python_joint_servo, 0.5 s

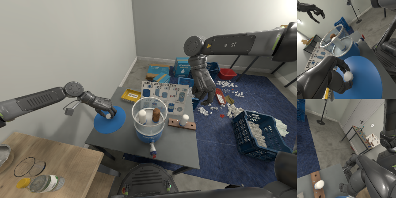R joints 125 36 -128 93 -51 108 21, 399 -268 347, 0 0 -100, -92 -38 0, 50, tips 15 15 124, 24 79 125, 6 79 125, -10 40 66, -22 39 60. L joints 86 58 -99 99 119 -56 -67, 425 207 187, 0 -1 -100, 6 100 -1, 26, tips 15 -25 124, 24 -66 125, 7 -67 125, -10 -43 56, -22 -42 51. Torso joints 273. Base. Head -4 46. Camera 100 -5 696, 65 -5 -76, -7 -100 0
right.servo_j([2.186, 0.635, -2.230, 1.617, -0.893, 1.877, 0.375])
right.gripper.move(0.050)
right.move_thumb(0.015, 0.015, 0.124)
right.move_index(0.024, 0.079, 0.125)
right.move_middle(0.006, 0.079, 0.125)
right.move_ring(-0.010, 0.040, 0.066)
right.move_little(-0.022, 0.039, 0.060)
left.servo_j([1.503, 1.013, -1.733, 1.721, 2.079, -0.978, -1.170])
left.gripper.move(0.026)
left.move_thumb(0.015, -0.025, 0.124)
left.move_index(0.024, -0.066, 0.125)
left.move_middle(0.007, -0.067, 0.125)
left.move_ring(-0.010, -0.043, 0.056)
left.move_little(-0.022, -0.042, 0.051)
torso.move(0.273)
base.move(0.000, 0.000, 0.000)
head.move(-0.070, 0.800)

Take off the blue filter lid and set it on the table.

right.servo_j([2.170, 0.661, -2.233, 1.573, -0.815, 1.853, 0.527])
right.move_little(-0.021, 0.039, 0.059)
left.servo_j([1.271, 0.876, -1.754, 1.487, 2.102, -0.896, -1.473])
left.gripper.move(0.011)
left.move_thumb(0.016, -0.037, 0.121)
left.move_index(0.023, -0.059, 0.124)
left.move_middle(0.007, -0.062, 0.123)
left.move_little(-0.021, -0.042, 0.051)
